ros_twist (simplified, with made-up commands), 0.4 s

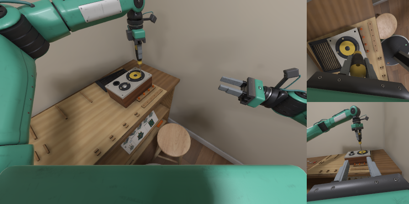R 448 -283 268, 50 87 0, 87 -50 0, 48. L 673 74 278, 0 0 -100, -92 -38 0, 33. Base. Head 0 50. Camera 130 -2 538, 63 0 -77, 0 -100 0

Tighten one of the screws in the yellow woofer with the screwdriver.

right_twist: {linear: {x: 0.000, y: 0.000, z: 0.000}, angular: {x: 0.00, y: 0.00, z: 0.00}}
right_gripper: {position: 0.048}
left_twist: {linear: {x: 0.002, y: 0.004, z: 0.000}, angular: {x: -0.01, y: -0.01, z: -2.08}}
left_gripper: {position: 0.000}
cmd_vel: {linear: {x: 0.000, y: 0.000}, angular: {z: 0.000}}
head: {pan: 0.00, tilt: 0.00}
